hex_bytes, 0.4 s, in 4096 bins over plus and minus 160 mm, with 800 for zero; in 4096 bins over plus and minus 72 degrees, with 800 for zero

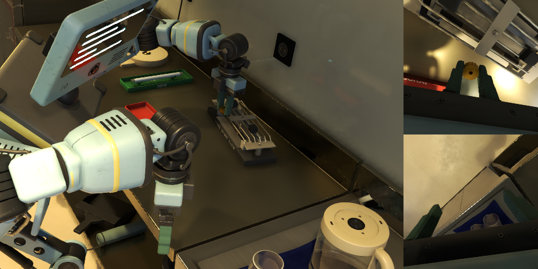R 3 670 741, 0 100 0, -1 0 100, 110. L 155 775 1414, 0 100 0, 62 0 -79, 25. Base. Camera 881, 6 53 85, 99 -11 0

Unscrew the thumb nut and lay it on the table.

800800800800800800000625757B13809804B90D35800800800
